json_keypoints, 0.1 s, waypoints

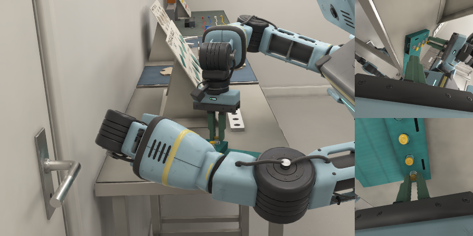R 488 -121 884, 0 1 -100, 92 -38 0, 13. L 592 61 923, -46 -72 -52, -27 -44 86, 0. Base. Camera 550 1016 1341, 3 -94 -34, -100 -2 -4
{"right": {"points": [487.9, -121.3, 1003.9, 472.6, -114.4, 884.0, 503.1, -126.9, 883.9]}, "left": {"points": [647.3, 147.7, 984.5, 589.1, 56.7, 931.2, 594.6, 65.5, 914.0]}, "base": [0.0, 0.0, 0.000]}

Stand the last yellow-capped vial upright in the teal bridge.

{"right": {"points": [487.6, -120.3, 1003.0, 464.9, -111.2, 882.9, 511.0, -130.4, 883.1]}, "left": {"points": [646.3, 147.3, 984.7, 588.6, 56.3, 930.8, 594.1, 65.2, 913.8]}, "base": [-0.6, -0.2, 0.000]}
